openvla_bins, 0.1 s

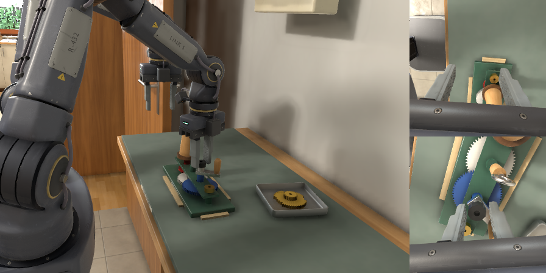R -9 60 880, -4 95 32, 69 -20 69, 31. L -130 -91 1039, -5 95 32, 94 -7 34, 60. Base. Camera 1330, 5 -95 -32

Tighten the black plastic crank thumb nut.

128 129 128 130 85 113 73 128 128 128 128 128 128 139 128 128 128
